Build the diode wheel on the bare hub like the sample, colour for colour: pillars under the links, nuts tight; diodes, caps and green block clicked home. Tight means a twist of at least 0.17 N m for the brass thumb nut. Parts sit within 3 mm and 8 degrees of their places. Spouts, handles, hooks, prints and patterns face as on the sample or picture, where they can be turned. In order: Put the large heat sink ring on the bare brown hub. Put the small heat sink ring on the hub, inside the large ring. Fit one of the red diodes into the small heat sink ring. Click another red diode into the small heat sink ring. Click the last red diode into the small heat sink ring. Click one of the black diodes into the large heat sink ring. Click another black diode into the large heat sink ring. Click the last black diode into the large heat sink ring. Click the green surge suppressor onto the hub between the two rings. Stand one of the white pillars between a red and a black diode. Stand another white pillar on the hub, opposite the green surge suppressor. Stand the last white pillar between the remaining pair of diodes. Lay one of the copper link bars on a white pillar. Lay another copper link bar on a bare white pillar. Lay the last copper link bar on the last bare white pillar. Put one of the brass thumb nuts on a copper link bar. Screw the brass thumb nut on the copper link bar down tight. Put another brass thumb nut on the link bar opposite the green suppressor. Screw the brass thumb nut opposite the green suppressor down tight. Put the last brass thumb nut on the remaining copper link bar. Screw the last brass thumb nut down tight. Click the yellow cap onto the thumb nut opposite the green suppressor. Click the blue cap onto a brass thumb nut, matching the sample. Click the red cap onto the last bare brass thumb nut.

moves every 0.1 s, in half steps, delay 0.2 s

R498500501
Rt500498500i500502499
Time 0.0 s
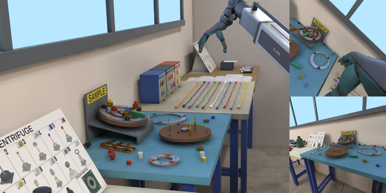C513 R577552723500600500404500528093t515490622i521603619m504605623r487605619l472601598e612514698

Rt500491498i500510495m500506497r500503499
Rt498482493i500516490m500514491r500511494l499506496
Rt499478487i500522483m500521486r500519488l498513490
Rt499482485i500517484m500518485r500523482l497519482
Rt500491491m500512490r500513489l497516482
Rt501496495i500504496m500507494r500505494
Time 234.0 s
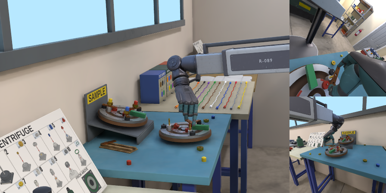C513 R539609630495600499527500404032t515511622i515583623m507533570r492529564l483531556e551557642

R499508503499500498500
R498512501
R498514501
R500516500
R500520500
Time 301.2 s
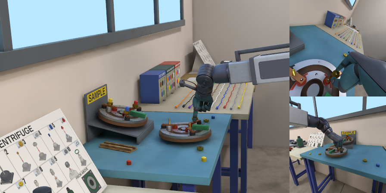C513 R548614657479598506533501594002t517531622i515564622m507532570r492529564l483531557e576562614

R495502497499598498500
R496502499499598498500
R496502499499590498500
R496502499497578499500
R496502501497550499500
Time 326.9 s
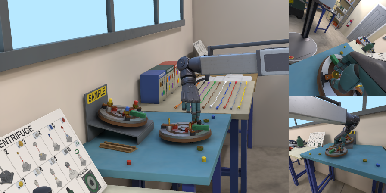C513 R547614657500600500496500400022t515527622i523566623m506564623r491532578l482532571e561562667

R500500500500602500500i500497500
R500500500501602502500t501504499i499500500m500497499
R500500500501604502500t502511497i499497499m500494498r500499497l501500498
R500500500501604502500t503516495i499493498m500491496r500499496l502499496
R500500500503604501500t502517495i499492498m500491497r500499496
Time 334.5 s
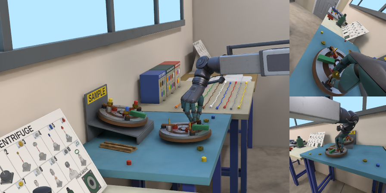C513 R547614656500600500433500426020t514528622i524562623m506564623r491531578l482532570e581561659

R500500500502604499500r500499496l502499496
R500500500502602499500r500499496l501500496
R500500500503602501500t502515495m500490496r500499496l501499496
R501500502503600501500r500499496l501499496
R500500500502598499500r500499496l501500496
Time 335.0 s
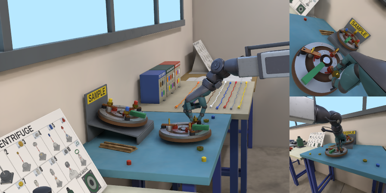C513 R547614656501600499401501515016t514531621i524562623m506563623r492530574l483531565e592561636

R500500500501600497500
R500500500501602497500r500499496
R501500502504602499500r500500496l500500498
R501500502503604497500
R501500502501604497500
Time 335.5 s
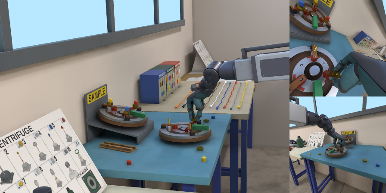C513 R547614656499600498463502593016t515531621i524562623m506563623r492528568l484531558e582561619

R500500500499604498500t501515495r500500497
R500500500499602498500
R500500500499602498500
R502500499499602498500
R500500500499600498500
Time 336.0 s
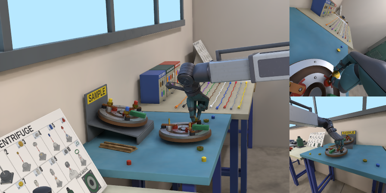C513 R547614657499600500556501583016t515531621i524561623m506563623r492528565l484531556e557561620

R500498500497592499500
R500498500497578499500
R500498500499548498500
Rt500514495i499494498m499492497r500501498
R499498498498502501500t500512496i499495499m500493498
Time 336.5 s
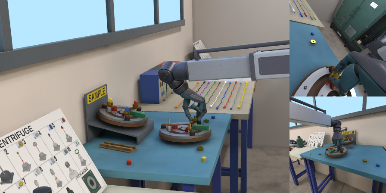C513 R547614657499600500600501509016t515530622i524561623m506563623r492528565l483531556e541562637

Rt501514495i499494498m500492497
Rt501515495i499493498m500491497
Rt501513496m499492497
R500500500500498500500t500505499i499498500m500497499r500500499
R500500500500494500500t500499500i500501500m500501500r500500501l501500500
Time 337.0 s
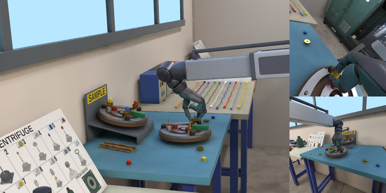C513 R547614657500600500600500501017t514531621i524562623m507563623r492529564l483531556e541562639

R499498498500490500500r500500501l501500500
R499500498500484500500t500499500i500501500m500501500r500500499l499500500
R500500500500472500500i500501500m500501500r500500499l499500500
R500500500502456499500t500498500i500503500m500503500
R500500500502430499500t500496500i500506500m500506500r500500503l501500503
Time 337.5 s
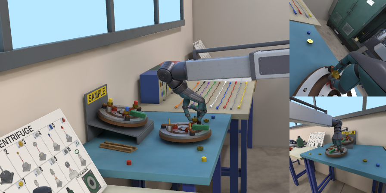C513 R547614656500600499599500511021t515528622i524564623m507565623r492529565l483531556e541562637

R498500501500408500500i500507499m500504500r499501507l500500505
R499500503501398502500t500498500i500506499r499501505l500501510
R500502500501394502500i500502499r499500503l500500506
R500500500500394500500i500499500r500501503l500500506
R500502500501396502500r500501503l500500505
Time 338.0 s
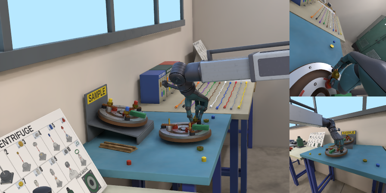C513 R547614657500600499563501577029t516526622i524571622m507569623r492530571l483531563e552561623

R500502500501396502500i500499501m500502500r500501503
R500502500501396502500m500504500r500501503
R498500501501396502500m500502500r500501503l500501502
R501498502501394504500
R501498504499398504500m500499500l500501502
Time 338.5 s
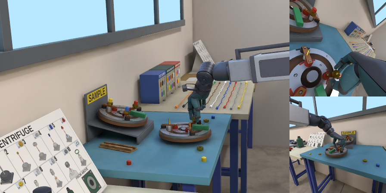C513 R547614656501600499470501595030t515525622i524570623m506570623r492531577l482531568e577561617

R499500504499400503500m500499500l500501502
R499500503499400503500
R499498503499396503500t500501500
R497498503499394503500
R497500503499396503500
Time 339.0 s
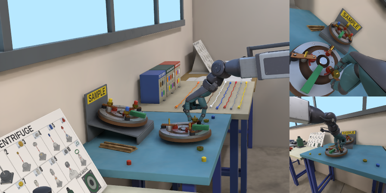C513 R548614656501600500408501539030t515525622i524570623m506570623r492532578l482532570e592561632

R499500503496396501500
R498500501496394499500
R498500501497394499500
R497500503497394499500
R495500504497394499500t496500500
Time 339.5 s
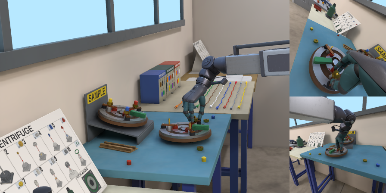C513 R548614656500600501423500436030t517525622i524570623m506570623r492532578l482532570e585561656

R497500503497396499500
R498500501497404499500
R498500501499418496500
R498498501499448496500m500501500
R498498501
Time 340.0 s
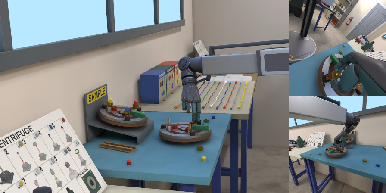C513 R547614657499600500507500400029t515525622i524570623m506569623r492532578l482532570e562561666

hold
hold
R500500500500502500500t500503500i500495500m500498500
R500500500500504500500t500505500i500493500m500495500
R498500501500506500500t500505500i500492499
R498500501500508500500t500505500i500493499m500495500
